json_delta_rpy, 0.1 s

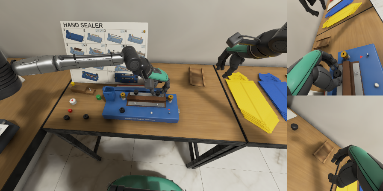R 547 -275 173, 0 0 -100, 100 2 0, 31, tips 15 24 124, 23 69 125, 6 70 125, -10 40 66, -21 39 60. L 505 -27 75, 0 0 -100, -44 90 0, 26, tips 15 -26 124, 23 -68 125, 6 -67 125, -10 -40 65, -21 -39 59. Base. Head 4 43. Camera 150 6 496, 61 6 -79, 8 -100 -1

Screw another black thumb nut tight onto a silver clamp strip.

{"right": {"grip": 0.33}, "left": {"rotation": {"roll": 0.1, "pitch": -0.1, "yaw": 9.4}, "grip": 0.24, "thumb": {"thumb_x": 0.2, "thumb_y": -2.7, "thumb_z": 0.0}, "index": {"index_x": 0.0, "index_y": 2.6, "index_z": 0.0}, "middle": {"middle_x": 0.0, "middle_y": 2.4, "middle_z": 0.0}}}
